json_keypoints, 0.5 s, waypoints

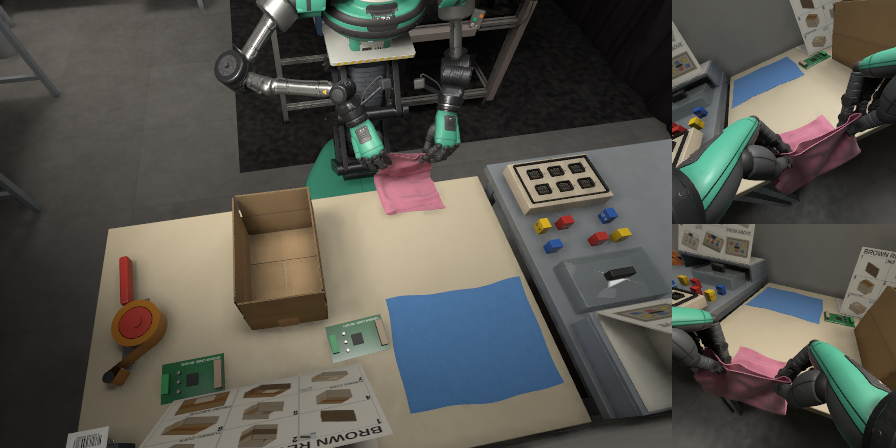R 472 -53 910, 1 48 -88, 100 -1 0, 0, tips 16 40 124, 22 51 126, 6 49 125, -13 47 122, -27 49 110. L 470 60 901, -1 -31 -95, -100 1 1, 0, tips 16 -44 124, 22 -54 127, 2 -47 125, -13 -47 122, -27 -49 109. Base. Camera 1118 -307 1711, -50 9 -86, 17 99 0
{"right": {"points": [471.6, -110.7, 1014.9, 462.4, -52.7, 909.8, 482.4, -53.0, 909.8], "thumb": [15.6, 39.9, 124.3], "index": [21.5, 51.2, 125.9], "middle": [5.9, 48.6, 125.4], "ring": [-12.6, 47.0, 122.0], "little": [-27.2, 48.8, 109.6]}, "left": {"points": [471.2, 96.7, 1014.8, 459.8, 60.1, 900.6, 479.8, 59.9, 900.4], "thumb": [16.0, -43.6, 124.2], "index": [22.5, -53.6, 126.6], "middle": [2.4, -46.6, 124.8], "ring": [-12.5, -47.3, 121.8], "little": [-27.4, -48.7, 109.2]}, "base": [0.0, 0.0, 0.000]}

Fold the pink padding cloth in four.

{"right": {"points": [507.6, -110.5, 990.9, 483.4, -52.5, 888.3, 503.2, -52.9, 885.3], "thumb": [20.9, 79.5, 101.2], "index": [18.4, 26.7, 113.7], "middle": [4.7, 37.5, 119.1], "ring": [-12.6, 47.4, 121.9], "little": [-27.3, 49.5, 109.5]}, "left": {"points": [508.4, 97.2, 990.4, 480.4, 60.3, 879.2, 500.8, 60.1, 876.1], "thumb": [20.8, -81.4, 101.4], "index": [18.2, -26.7, 113.7], "middle": [5.5, -36.5, 118.9], "little": [-27.4, -49.4, 109.2]}}
